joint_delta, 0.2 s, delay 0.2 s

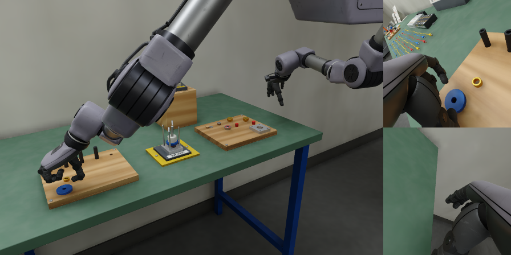R joints 20 0 75 163 55 -172, 612 -203 945, 4 -22 -98, 99 -12 7, 96, tips 15 -12 123, 26 105 124, 5 106 125, -16 106 122, -40 102 103. L joints -21 43 79 3 -58 97, 272 672 897, 0 1 -100, -13 -99 -1, 28, tips 16 -17 109, 24 -76 110, 5 -44 74, -11 -40 66, -27 -37 60. Torso joints 644. Base. Camera -515 511 1365, 88 -25 -40, -28 -96 -3

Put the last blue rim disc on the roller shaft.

R500500500500500500500 L502496485496513498501t500500500i500500500m500500500r500501499l500500500 B500500500
